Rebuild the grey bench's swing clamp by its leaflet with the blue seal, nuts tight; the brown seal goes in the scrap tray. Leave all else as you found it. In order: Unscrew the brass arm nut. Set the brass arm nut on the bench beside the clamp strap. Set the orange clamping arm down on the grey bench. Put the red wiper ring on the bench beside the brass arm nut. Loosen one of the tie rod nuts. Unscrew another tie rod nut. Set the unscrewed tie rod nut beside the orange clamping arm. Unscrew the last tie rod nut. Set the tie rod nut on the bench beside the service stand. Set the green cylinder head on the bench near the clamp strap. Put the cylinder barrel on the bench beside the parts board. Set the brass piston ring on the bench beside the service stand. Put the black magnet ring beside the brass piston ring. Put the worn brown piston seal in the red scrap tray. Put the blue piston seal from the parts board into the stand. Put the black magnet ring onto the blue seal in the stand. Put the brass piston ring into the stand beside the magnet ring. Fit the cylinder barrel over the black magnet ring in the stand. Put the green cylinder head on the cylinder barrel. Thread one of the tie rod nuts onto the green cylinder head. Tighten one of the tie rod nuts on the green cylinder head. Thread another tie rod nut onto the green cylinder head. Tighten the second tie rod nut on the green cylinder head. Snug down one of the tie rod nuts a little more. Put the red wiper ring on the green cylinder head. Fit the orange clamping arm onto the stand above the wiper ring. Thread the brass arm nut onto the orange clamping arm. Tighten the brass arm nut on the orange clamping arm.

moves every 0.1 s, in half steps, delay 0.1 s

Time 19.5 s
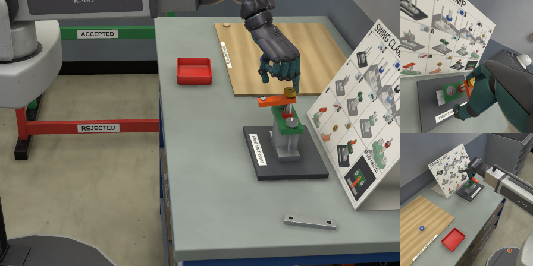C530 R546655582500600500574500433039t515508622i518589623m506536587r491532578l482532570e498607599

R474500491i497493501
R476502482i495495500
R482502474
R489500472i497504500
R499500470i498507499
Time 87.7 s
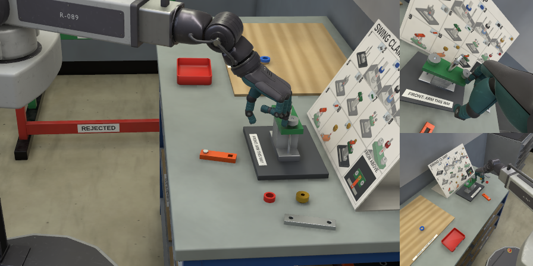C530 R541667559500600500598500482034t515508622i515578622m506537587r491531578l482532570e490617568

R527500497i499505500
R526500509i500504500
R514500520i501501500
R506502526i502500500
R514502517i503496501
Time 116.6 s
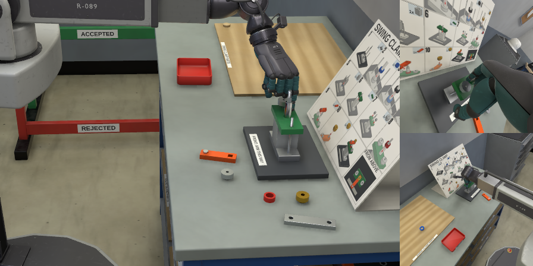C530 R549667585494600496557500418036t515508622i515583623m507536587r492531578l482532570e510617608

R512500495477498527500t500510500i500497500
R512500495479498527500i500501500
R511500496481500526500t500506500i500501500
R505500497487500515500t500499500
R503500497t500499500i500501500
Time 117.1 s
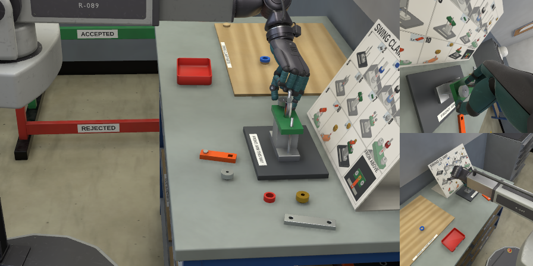C530 R551667584472593477558497418024t515519622i515578623m507536587r492531578l482532570e521619613

Rt500501500
hold
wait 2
Rt500506499i500498500m500500499r500500499
Rt502523493i502480498m500499496r500499497l501500498
Rt500499500i500502500m499500500r500500499l500500501
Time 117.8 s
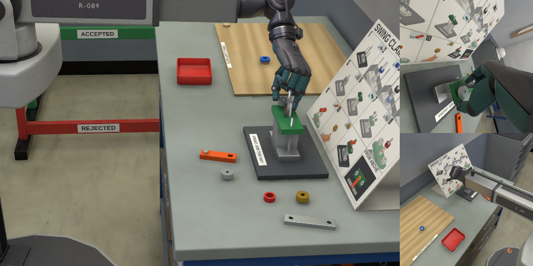C530 R551667584471592475558497419022t515520622i515579623m507536587r492531578l482532570e522619614

Ri499503499l500500501
Rt499498501i499498499
Rt499496501i499500500m500500501
Rt500501500
Rt500503500i500500501
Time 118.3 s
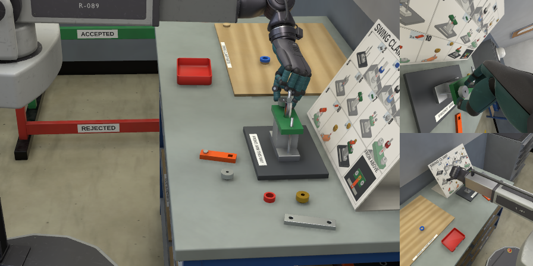C530 R551667584471592475558497419015t515523621i515571623m506536587r492531578l482532570e522619614

Rt500507500i500494500
Rt500510500i500490499
Rt500504500i500491499
Rt500498500
Rt501503499i500499500
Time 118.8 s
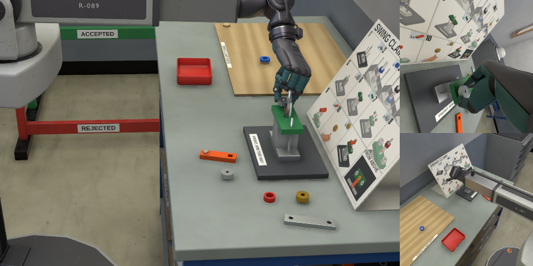C530 R551667584471592475558497419009t515527622i515566623m506536587r492531578l482532570e522619614

Rt501510497i501494499m500499498r500500498l501500498
Rt502517495i502489498m501498496r500499496l502499496
Rt502517495i502486497
Rm500498496r500499496l502499496
Ri502486497m500498496r500499496l502500496
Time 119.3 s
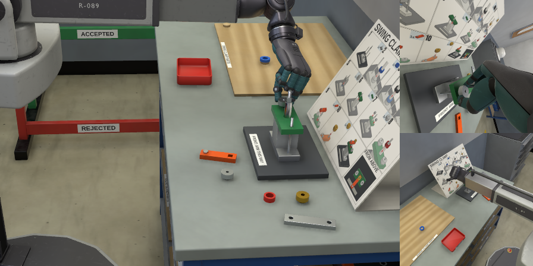C530 R551667584471592475558497419006t515528622i516565623m507534584r492531575l483531567e522619614

R501500498500492500500m500498496r500499496l501500496
R497500500500454500500m500499496r500499496l501499496
R495502503502412501500m500499496r500499496l500499496
R493502502502394501500i502488497m500499496r500499496
R492502501501392498500m500499496r500499496
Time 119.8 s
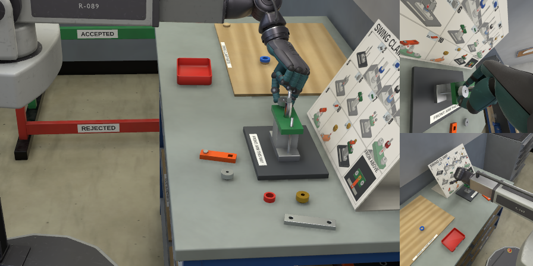C530 R551667584480592467582498443005t514528622i516564623m507532578r492529570l484530561e511619611

R490502499501398498500t503517495i501487497m500499496r500499496l501501498
R491502498501404498500
R495498496503434497500t503514495m500500497r500500497
R501494496503472497500
R503494497
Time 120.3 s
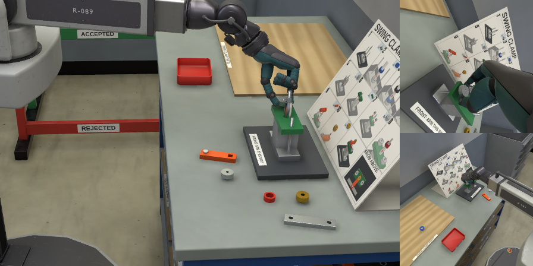C530 R550666584513592463596497527004t515530622i515566623m507531573r492528566l484531557e493619594

R501492498t501514495i502485496m500501498r500501498
hold
hold
hold
hold
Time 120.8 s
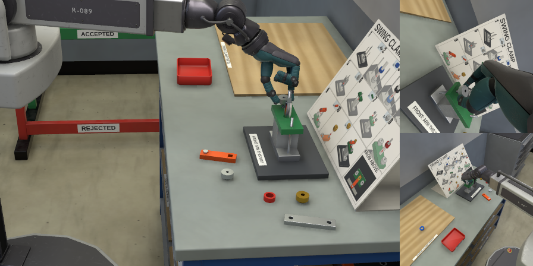C530 R550665584515592465595496530005t516529622i515565622m507532570r493529565l484531557e493618592

R501488498
R501474498
R501466498
R500462500
R503462505500502500500
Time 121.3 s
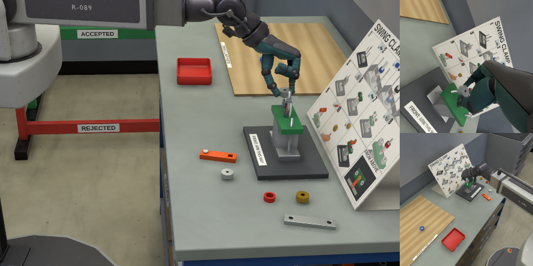C530 R550658584515592465595496530005t516529622i515565622m507532570r493529565l484531557e492612592

R508470515
R512496532500506500500
R518526547500510500500
R518548562500510500500
R514558573500512500500
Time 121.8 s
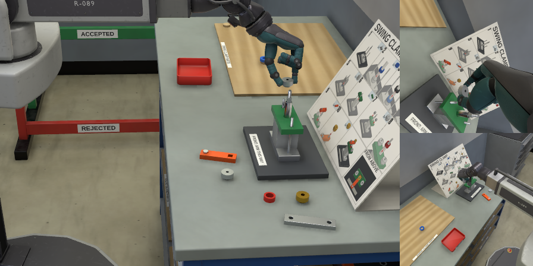C530 R553658593513592464597496524005t516529622i515565622m507532570r493529565l484531557e495611599

R500564577500514500500t500515495i502485497r499500498
R486564575500514500500
R478570568500512500500
R477574557502510501500
R484576537502506501500
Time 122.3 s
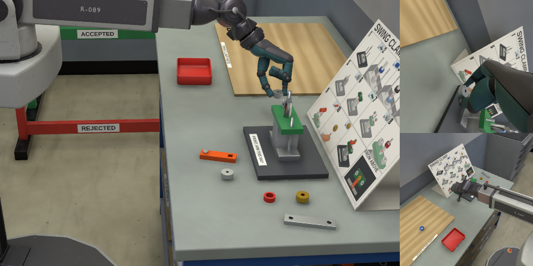C530 R550677613508592462599497512005t514529622i515565623m507532570r492529565l484531557e495626619

R491570516
R498552506500502500500
R500532500
R501520498
R501514498
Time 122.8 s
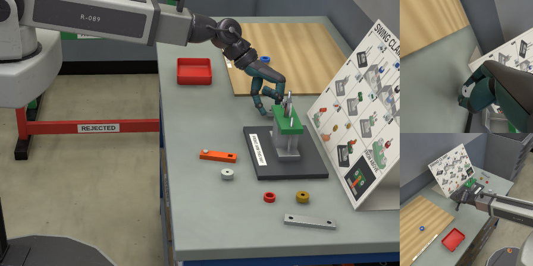C530 R548692617507592462599497509005t514529622i515565623m507532570r492529565l484531557e493639625

hold
R500502497
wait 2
Rt502511497i502489498
Rt501504499i501496499r500500499l500500501
Rt500499500i500501500r500499500l500499500
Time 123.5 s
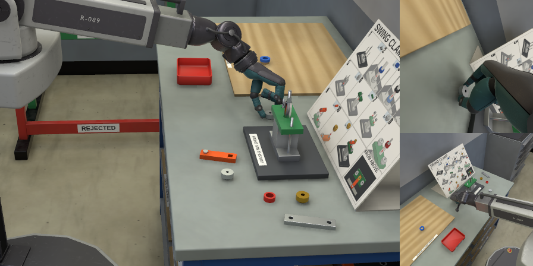C530 R548693617507592462599497509005t514529622i516565623m507532570r492529565l484531557e493641625

R501498498r500500499l501500500
R501490498t500499500r500500499l501500500
R501478498t500499500i500501500r500501500
R501466496502500501500t500497499i500503500
R502456491503500500500t500493499i499508500m500500504r500500503l499501504
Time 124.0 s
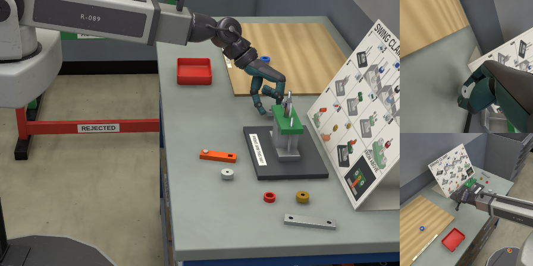C530 R548689617506592462600497509009t514526622i515568623m507532570r492529565l484531556e493637624

R503442471507500501500t501493500m500501507l499500505
R503430450511500502500t501496500i500505500m500503512r499502509l499501510
R506428434516500503500l500500505
R508430423519500503500l500500506
R509430416519500503500t500500501m500501503r500501503l500500504
